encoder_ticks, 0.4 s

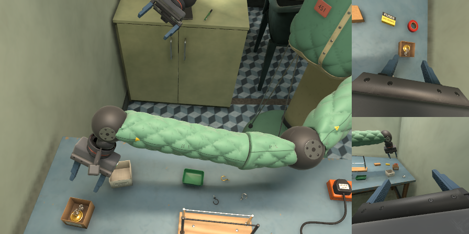R joints 23 79 -30 136 2 -28 -129, 692 -328 286, 92 40 -7, 39 -82 42, 110. L joints 72 10 -53 56 35 -80 -103, 1125 56 175, 53 3 -85, 58 -74 34, 60. Torso joints 641. Camera 1095 476 904, -32 -52 -79, -85 52 0
2308,2943,1709,3595,2066,1729,584,110,2868,2163,1443,2685,2452,1143,880,60,641

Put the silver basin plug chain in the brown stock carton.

2307,2944,1709,3595,2066,1728,585,110,2869,2165,1444,2689,2453,1139,880,60,641
